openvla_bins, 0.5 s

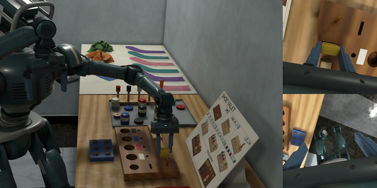R -303 -7 1165, -5 92 39, -74 22 -63, 110. L 97 234 1503, 0 100 6, -99 1 -17, 37. Base. Camera 859, 5 -92 -39

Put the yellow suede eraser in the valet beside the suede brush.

128 128 128 128 128 128 255 128 138 132 128 128 128 0 128 128 128
